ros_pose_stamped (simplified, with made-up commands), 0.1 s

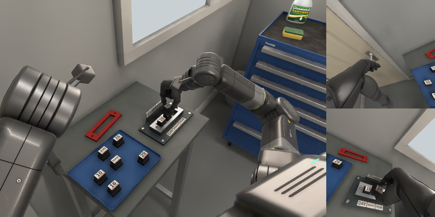R 396 -472 103, 4 9 -100, 90 -44 0, 7, tips 15 31 124, 16 61 126, 7 44 65, -10 42 58, -22 41 52. L 518 -48 268, 0 0 -100, -100 0 0, 96, tips 15 12 123, 21 -106 124, 4 -106 125, -13 -107 122, -28 -104 102. Camera 211 113 662, 24 -69 -68, -92 -38 6
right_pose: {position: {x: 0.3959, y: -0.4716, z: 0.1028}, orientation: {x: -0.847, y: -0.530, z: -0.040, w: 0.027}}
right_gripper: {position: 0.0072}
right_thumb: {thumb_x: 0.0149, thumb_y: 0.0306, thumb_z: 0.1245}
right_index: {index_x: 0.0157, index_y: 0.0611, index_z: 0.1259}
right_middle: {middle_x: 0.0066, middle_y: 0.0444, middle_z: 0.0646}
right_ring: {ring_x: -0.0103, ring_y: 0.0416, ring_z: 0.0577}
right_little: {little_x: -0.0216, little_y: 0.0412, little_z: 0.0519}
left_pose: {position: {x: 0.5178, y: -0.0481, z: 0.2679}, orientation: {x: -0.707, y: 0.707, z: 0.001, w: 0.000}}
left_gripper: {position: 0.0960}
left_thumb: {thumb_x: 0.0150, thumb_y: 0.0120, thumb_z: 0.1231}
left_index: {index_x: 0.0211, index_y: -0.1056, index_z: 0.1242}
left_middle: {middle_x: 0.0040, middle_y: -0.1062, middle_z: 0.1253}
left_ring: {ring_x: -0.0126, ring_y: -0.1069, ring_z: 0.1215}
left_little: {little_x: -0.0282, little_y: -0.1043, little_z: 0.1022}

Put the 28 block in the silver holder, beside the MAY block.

right_pose: {position: {x: 0.3920, y: -0.5176, z: 0.0942}, orientation: {x: -0.797, y: -0.602, z: -0.041, w: 0.029}}
right_gripper: {position: 0.0000}
right_thumb: {thumb_x: 0.0153, thumb_y: 0.0392, thumb_z: 0.1224}
right_index: {index_x: 0.0168, index_y: 0.0531, index_z: 0.1237}
right_middle: {middle_x: 0.0065, middle_y: 0.0445, middle_z: 0.0645}
right_ring: {ring_x: -0.0105, ring_y: 0.0418, ring_z: 0.0576}
right_little: {little_x: -0.0212, little_y: 0.0413, little_z: 0.0517}
left_pose: {position: {x: 0.5178, y: -0.0481, z: 0.2679}, orientation: {x: -0.707, y: 0.707, z: 0.002, w: 0.001}}
